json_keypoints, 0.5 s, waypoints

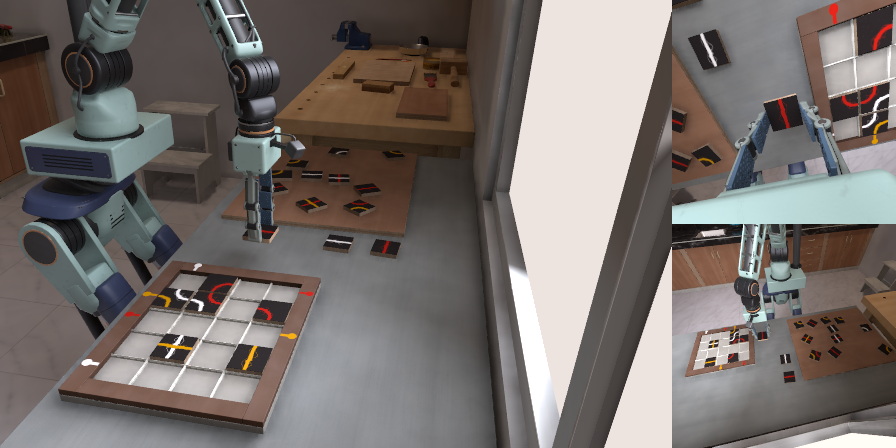R 442 -183 89, -1 1 -100, -3 -100 -1, 54. Base. Camera 761 -1087 573, -17 88 -45, 98 19 2
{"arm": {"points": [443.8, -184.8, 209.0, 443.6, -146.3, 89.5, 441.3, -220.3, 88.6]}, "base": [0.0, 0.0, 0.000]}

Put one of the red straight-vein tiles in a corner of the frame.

{"arm": {"points": [504.5, -279.1, 199.0, 504.2, -244.7, 79.2, 503.9, -312.0, 78.8]}, "base": [-0.1, -0.1, 0.000]}
